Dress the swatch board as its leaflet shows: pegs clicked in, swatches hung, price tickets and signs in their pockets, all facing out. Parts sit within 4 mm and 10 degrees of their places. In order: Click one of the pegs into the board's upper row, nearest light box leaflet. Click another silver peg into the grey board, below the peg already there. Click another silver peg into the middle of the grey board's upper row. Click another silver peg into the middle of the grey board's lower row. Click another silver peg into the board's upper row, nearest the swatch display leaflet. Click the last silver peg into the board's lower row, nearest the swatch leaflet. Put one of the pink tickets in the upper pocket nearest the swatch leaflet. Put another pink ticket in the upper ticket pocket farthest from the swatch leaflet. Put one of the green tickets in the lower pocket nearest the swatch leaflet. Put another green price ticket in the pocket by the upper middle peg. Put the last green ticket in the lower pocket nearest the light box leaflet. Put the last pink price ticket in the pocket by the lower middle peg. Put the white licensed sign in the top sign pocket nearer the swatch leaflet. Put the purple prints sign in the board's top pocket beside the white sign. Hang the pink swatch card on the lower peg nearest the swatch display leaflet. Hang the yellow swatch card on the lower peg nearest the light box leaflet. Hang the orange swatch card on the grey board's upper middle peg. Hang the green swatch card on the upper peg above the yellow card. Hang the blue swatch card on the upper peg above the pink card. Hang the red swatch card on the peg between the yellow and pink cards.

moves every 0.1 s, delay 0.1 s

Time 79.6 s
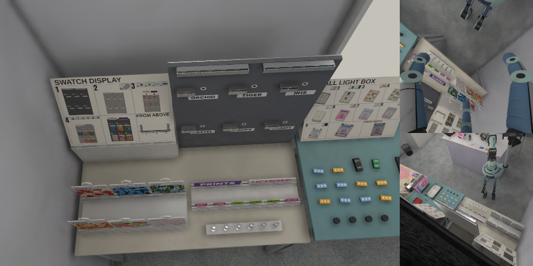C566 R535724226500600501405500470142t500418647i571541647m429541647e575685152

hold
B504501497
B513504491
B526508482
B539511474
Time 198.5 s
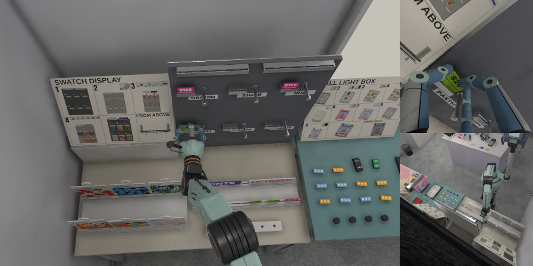C566 R489786389495516599591460511036t500463647i494497634m471518647e517710276

R499503500500500497500
R499503500500500497500
R498504500500500497500
R497504500500500496500
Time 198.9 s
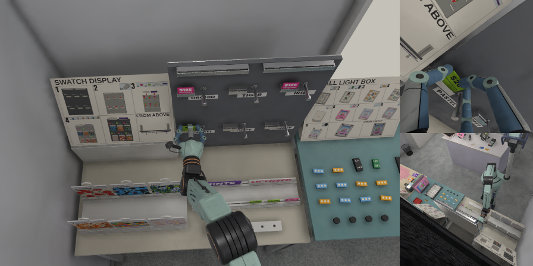C566 R489788389495516599589456512036t500463647i494497634m471518647e516712276

R498504500501500496500
R498503500501500497500
R498502500500500498500
hold
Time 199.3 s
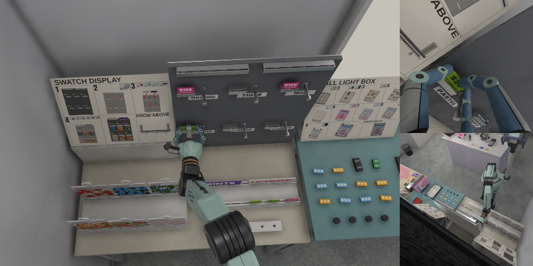C566 R488789389496516599587452511036t500463647i494497634m471518647e515713276

hold
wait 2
R500501500t500489500m491505500
Rt500479499m488507500
Rt500478499m488507500
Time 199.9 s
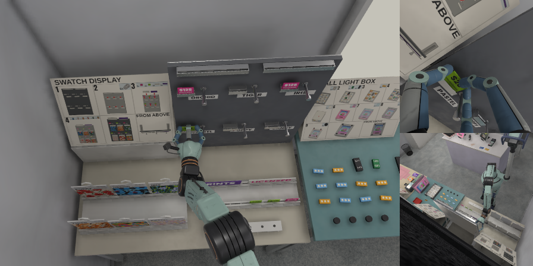C566 R488789389496516599587451511041t500459647i494497634m469519647e515713276

Rt500488499m493504500
Rt500502500m499500500
Rt500508501m502498500
Rt500508501
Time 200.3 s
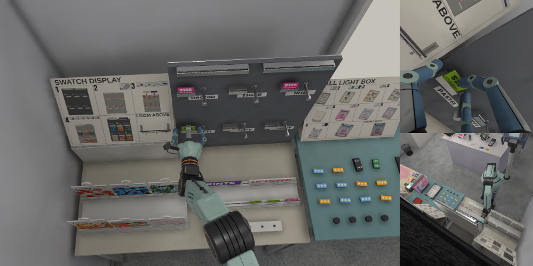C566 R488789389496516599587451511057t500445646i494497634m460524647e515713276

Rt500505500m502498500
hold
Rm501499500
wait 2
R500498499
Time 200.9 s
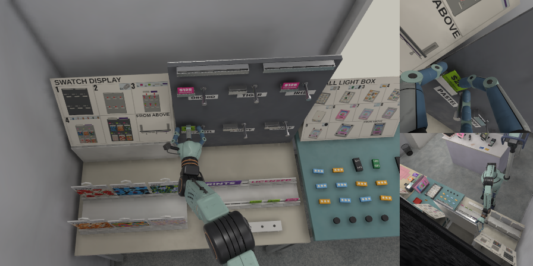C566 R488789389496516599587451511050t500451646i494497634m462522647e515713276

R501495498
R501495492
R501497484
R503497472
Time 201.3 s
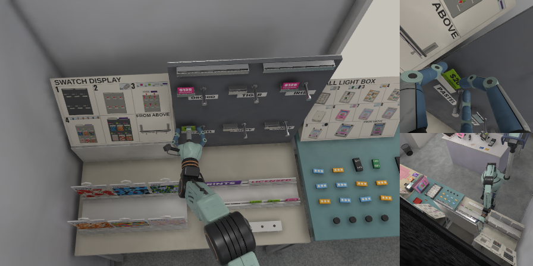C566 R488787385496516599587452511050t500451646i494497634m462522647e515710275

R507497463
R514498457
R521502455
R529506458
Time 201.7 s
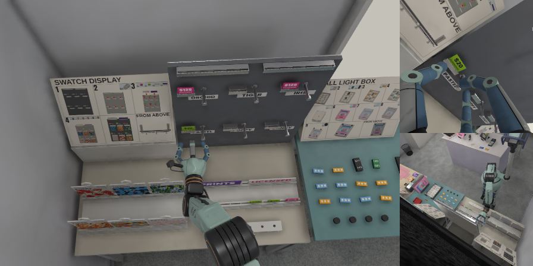C566 R494787367496516599587452512050t500451646i494497634m462522647e516700270

R535510463
R540513467
R543515470
R544517473
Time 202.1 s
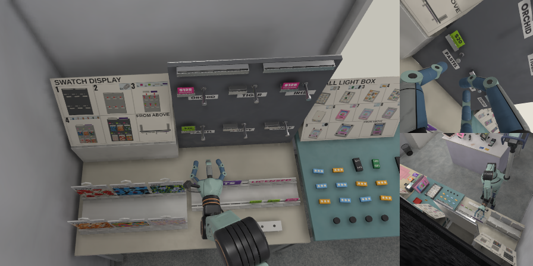C566 R510793352496516599587452512050t500451646i494497634m462522647e523698271

R544518476500500499500
R543519478
R543522479
R543524480
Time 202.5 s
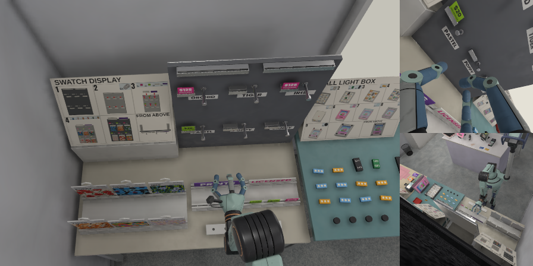C566 R530801341496516599586451512050t500451646i494497634m462522647e534704278

R542526482499500500500
R540529483
R538534483
R532538486
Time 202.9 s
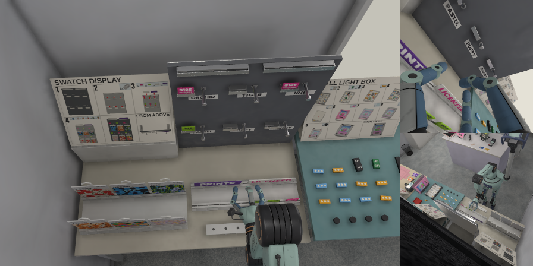C566 R547814333496517598586451513050t500451646i494497634m462522647e550717285

R527542489
R518542493
R510540496
R504530498
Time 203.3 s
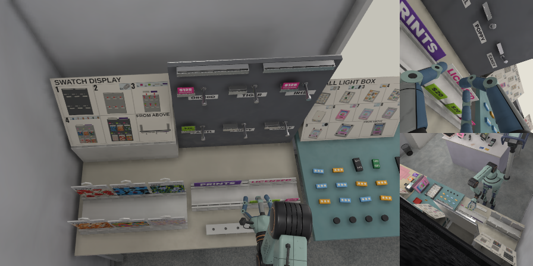C566 R556833330495517598586451512050t500451646i494497634m462522647e560738289

R501519499
R500510499
hold
hold
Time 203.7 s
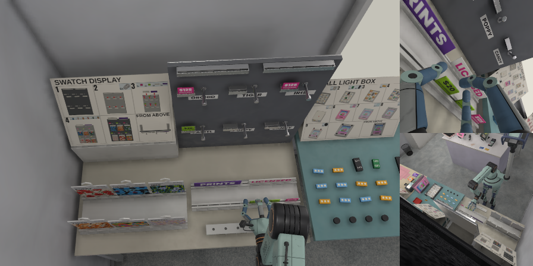C566 R556838330496517598586451512050t500451646i494497634m462522647e560743290

hold
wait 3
R501506500
R502511499
R502512499
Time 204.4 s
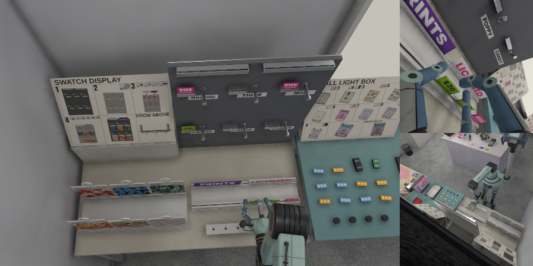C566 R557840330496517598586451512050t500451646i494497634m462522647e561746290

R501510500
hold
hold
R500500500
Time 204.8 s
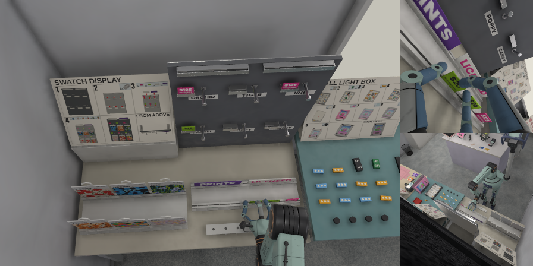C566 R557843330496517598586451512050t500451646i494497634m462522647e561748290

hold
Rt500511500m508495500
hold
hold
hold
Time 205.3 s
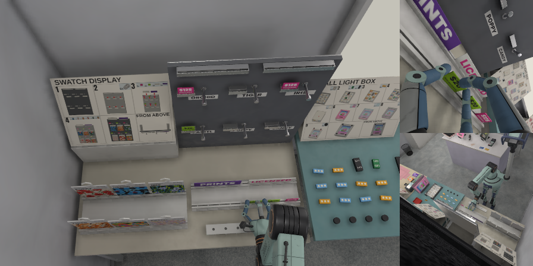C566 R557843330496517598586451512039t500461647i494497634m469518647e561748290

Rm502499500
Rt500502500m503498499
Rt500503500m504498499
Rt500504500m505497499
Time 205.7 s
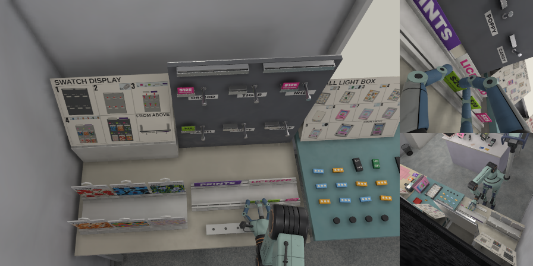C566 R557843330496517598586451512037t500462647i494497634m470518647e561748290

Rt500505500m505496499
Rm504495499
Rt500505499m503494499
hold
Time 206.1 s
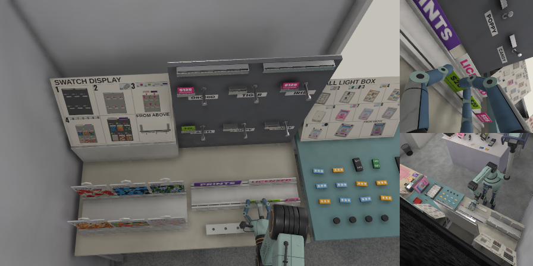C566 R557843330496517598586451512036t500463647i494497634m471518647e561748290

hold
R500493500
R500484500
R499473501
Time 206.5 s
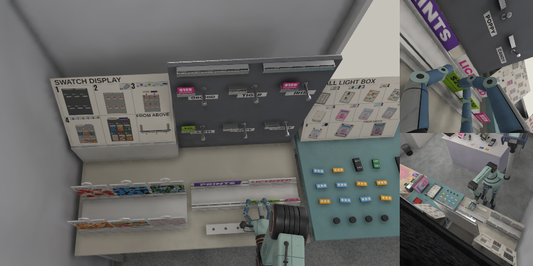C566 R557839330496517598586451512036t500463647i494497634m471518647e561745290

R498464502
R497454505
R495449507500500501500
R493447509
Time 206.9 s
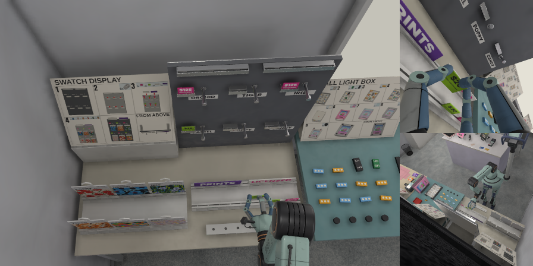C566 R556820331495518598586451513036t500463647i494497634m471518647e559724287

R492447510500500501500
R491448512
R490447513500500501500
R490449514
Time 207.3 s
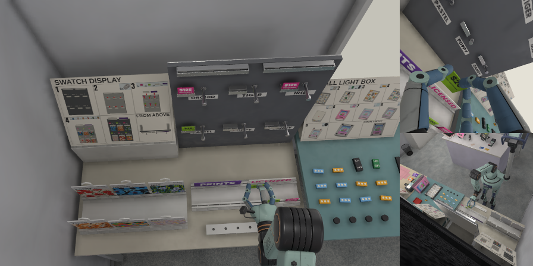C566 R552797337495518598587453513036t500463647i494497634m471518647e554699276

R490449514500500501500
R489450515
R489450516500499501500
R488449517
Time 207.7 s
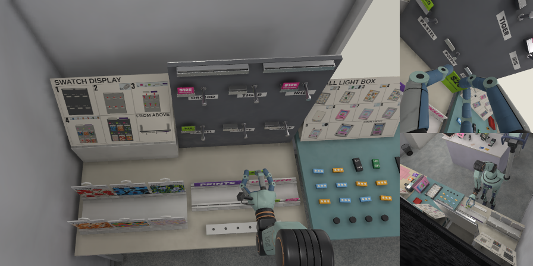C566 R547774343494518598588454513036t500463647i494497634m471518647e550679259

R488449518500500501500
R488451518
R488450519500500501500
R488451521500500502500
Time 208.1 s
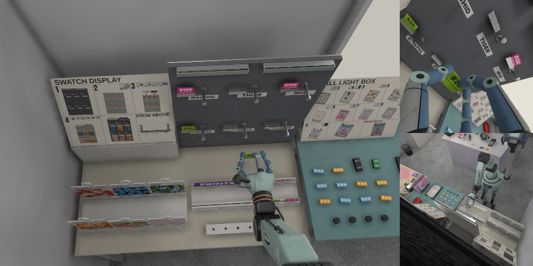C566 R541752351494518598588455513036t500463647i494497634m471518647e547667243

R488451522
R488452524499500501500
R487453526
R488457529500500501500
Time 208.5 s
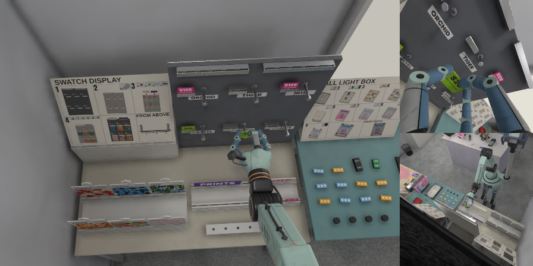C566 R536730362494519598589457513036t500463647i494497634m471518647e546663234

R488458533
R488465539500500501500
R490472542
R493484542
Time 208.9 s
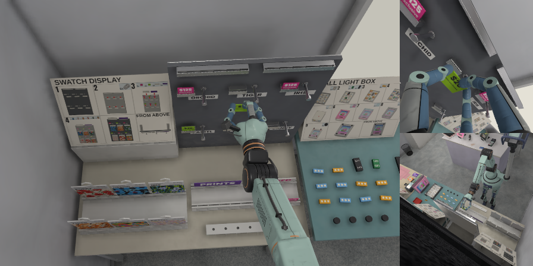C566 R531714378494519598590458513036t500463647i494497634m471518647e545666239

R496495536
R498500528
R499502518
R500502509
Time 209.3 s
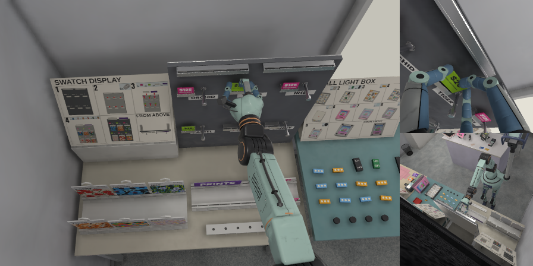C566 R530713391494519598590458513036t500463647i494497634m471518647e544671248

hold
hold
R500501500
hold
hold
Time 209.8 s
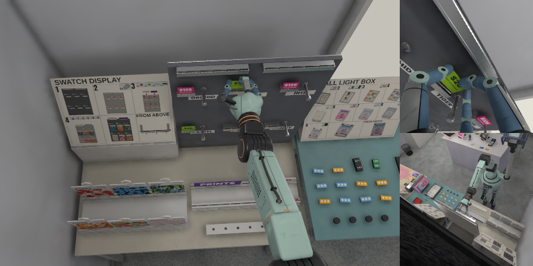C566 R530713391494518598590458513036t500463647i494497634m471518647e544672249

hold
hold
R501502499501501502500
R501503498502501503500
R500503499
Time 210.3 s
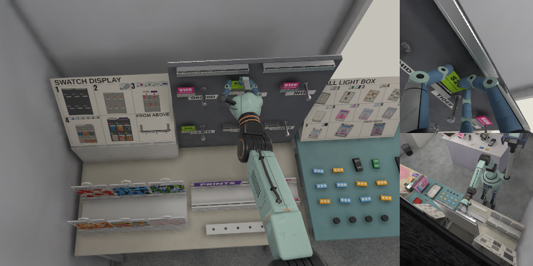C566 R530714391495517598591459512036t500463647i494497634m471518647e544672249

R500503500500500501500
R500503500
R501503500
hold
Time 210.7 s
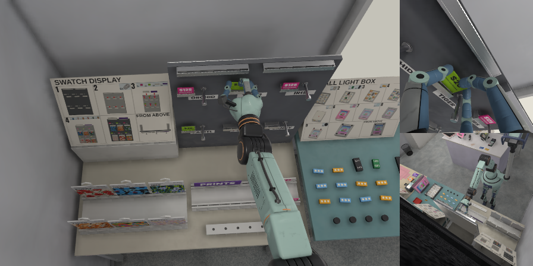C566 R530715391494517598591461512036t500463647i494497634m471518647e544672249

R501502500
R502502500
R502502500500500499500
R500501500
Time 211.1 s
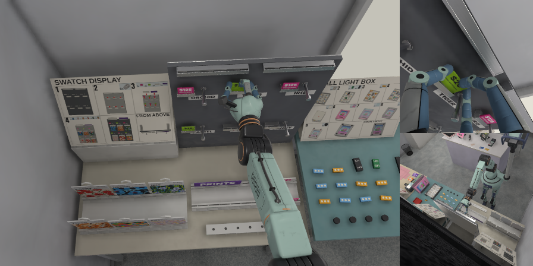C566 R531716391494517598591460512036t500463647i494497634m471518647e544672250

R499502500500500498500
R499503500501500497500
R498503500501500497500
R498504500500500496500
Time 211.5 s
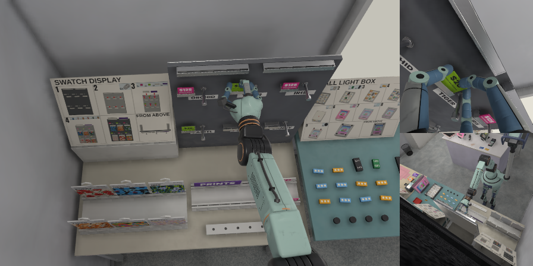C566 R530717391495516599590457512036t500463647i494497634m471517647e543672250

R498504500500500496500
R498504500500500497500
R498504500500500497500
hold
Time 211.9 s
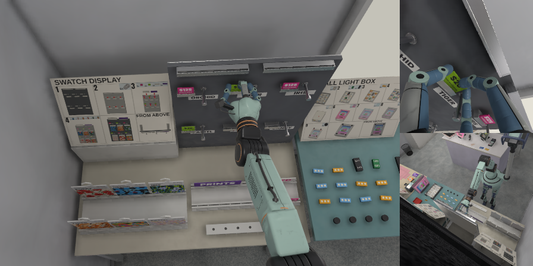C566 R530719391496516599587452512036t500463647i494497634m471518647e543673251

hold
R500500500
hold
hold
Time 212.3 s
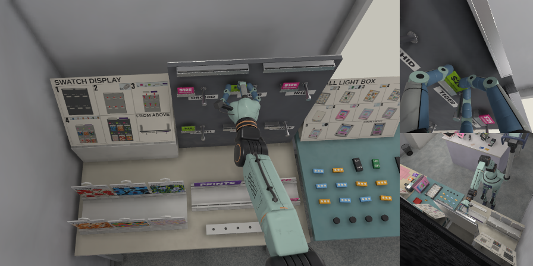C566 R529719391496516599587452512036t500463647i494497634m471518647e543673251

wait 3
R500500500500500501500t500481499m490506500
Rt500479499m488507500
Rt500477499m487508500
Rt500493499m494503499
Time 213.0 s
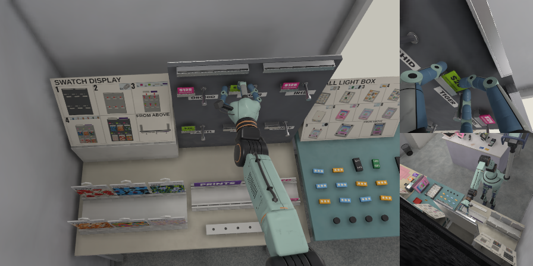C566 R529719391496516599587452512056t500444646i494497634m461523647e543673251

Rt500505500m501499500
Rt500509501m503497500
Rt500508501
hold
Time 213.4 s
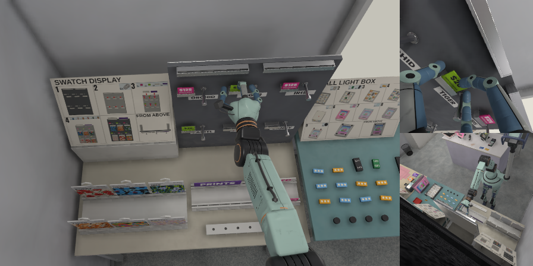C566 R529719391496516599587452512052t500449647i494497634m462522647e543673251

Rm501499500
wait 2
R500498500
R500496498
R500495492
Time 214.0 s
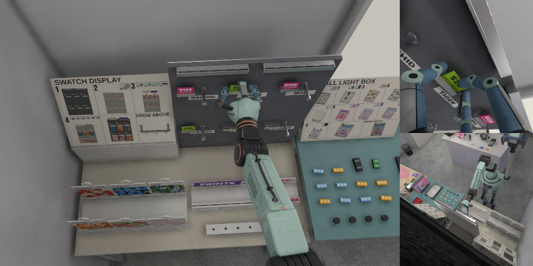C566 R529718391496516599587452511050t500451647i494497634m462522647e543672250

R501497484
R503498472
R505502462
R509511458
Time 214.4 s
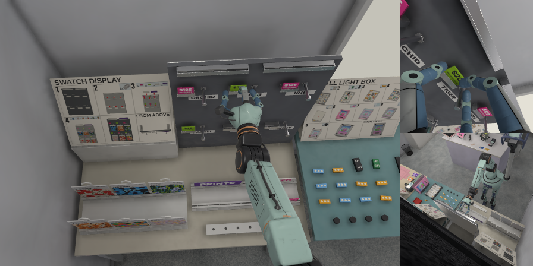C566 R530717381496516599587453511050t500451647i494497634m462522647e544667241

R513521457
R516530462
R519536467
R521540471
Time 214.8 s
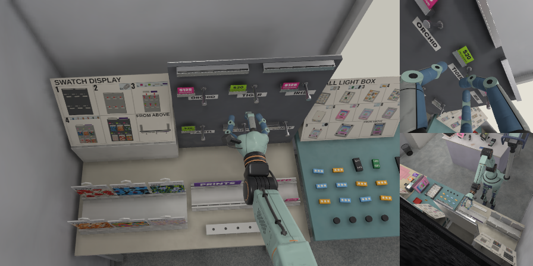C566 R536727364496516599587453512050t500451647i494497634m462522647e546663234

R520542475
R520544478
R521545480
R521545481
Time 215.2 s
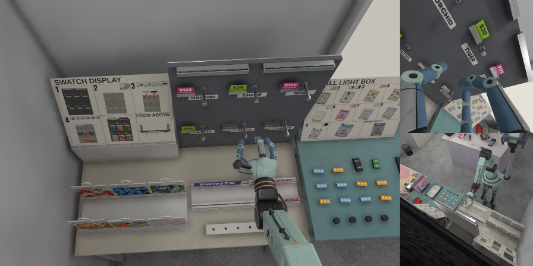C566 R545746353496516599587452512050t500451647i494497634m462522647e549667241

R520546482
R520547483499500499500
R520546485
R520547485
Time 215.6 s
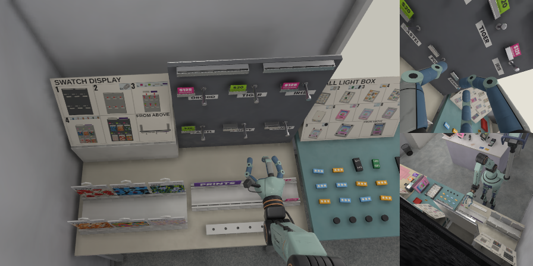C566 R554766345496517598587452512050t500451647i494497634m463522647e554676255

R519547486
R518547487
R518547487
R518549487
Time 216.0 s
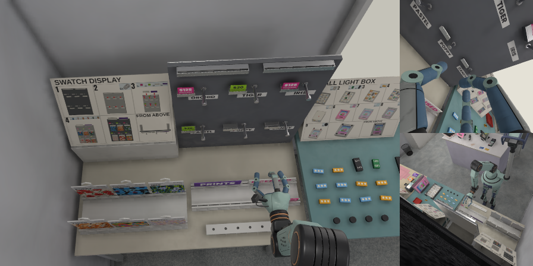C566 R562787339496517598587452512050t500451647i494497634m463522647e563693271

R517548488
R515549489
R514549490
R513550492
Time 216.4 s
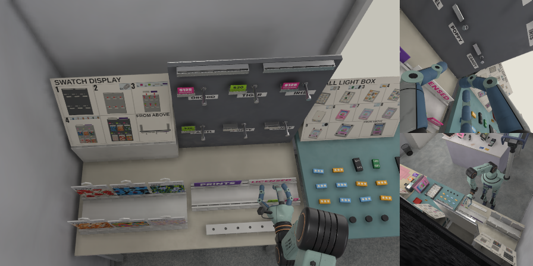C566 R569809334496517598587452512050t500451647i494497634m463522647e573715281

R510551493
R507547495
R504541496
R502530498
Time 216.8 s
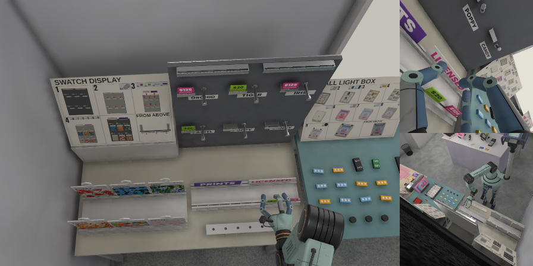C566 R574831331496517598587452512050t500451647i494497634m463522647e579737285

R501519499
R500510500
hold
hold
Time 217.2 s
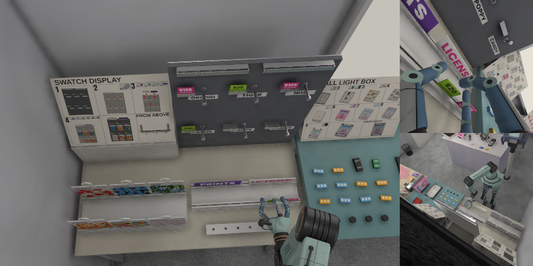C566 R574838331496517598587452512050t500451647i494497634m463522647e579742286

hold
hold
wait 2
R503501499
R506503499500500499500
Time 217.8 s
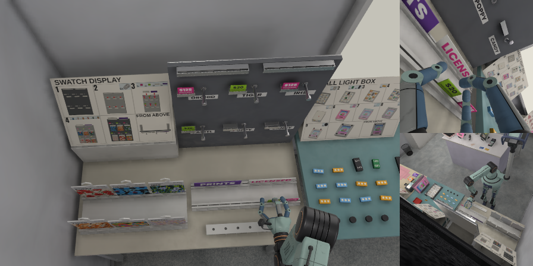C566 R574838331496517598587452512050t500451647i494497634m463522647e580742285

R506507499
R504509499500499499500
R502509499
R501507500
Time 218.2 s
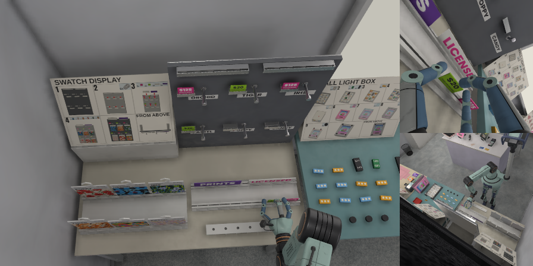C566 R576842330495517598586450513050t500451647i494497634m463522647e582746285

R500504500
hold
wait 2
Rt500511500m508495500
hold
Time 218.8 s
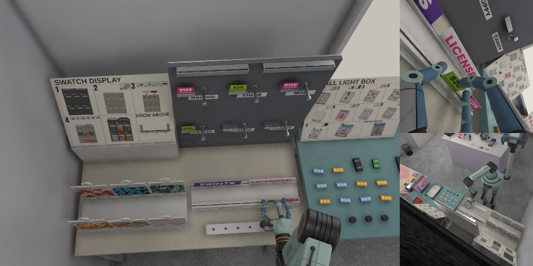C566 R576843330495517598586450513050t500451647i494497634m463522647e582747285

Rm507496500
hold
Rt500502500m502499500
Rt500503499m503498499
